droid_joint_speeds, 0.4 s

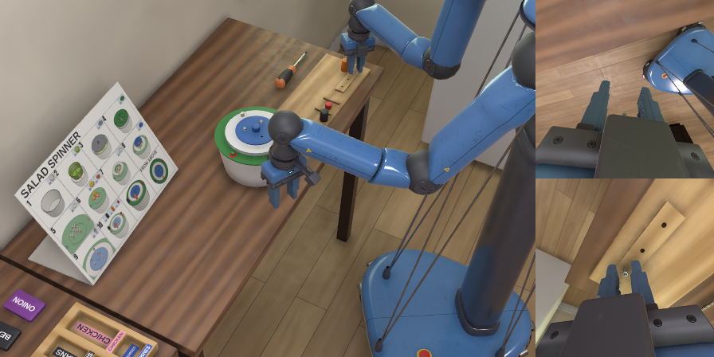R joints 58 -1 96 0 -95 -159, 265 -513 39, 0 0 -100, 98 20 0, 20. L joints -12 21 92 0 -113 -47, 541 117 177, 0 0 -100, -86 -51 0, 41. Torso joints 832. Base. Camera 651 1219 1458, -5 -67 -74, -100 6 0

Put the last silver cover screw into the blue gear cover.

[-0.01, -0.01, -0.04, -0.01, 0.07, 0.00, 0.98, 0.00, 0.00, 0.00, 0.00, 0.00, 0.00, 0.56, 0.000, 0.000, 0.000, 0.000]
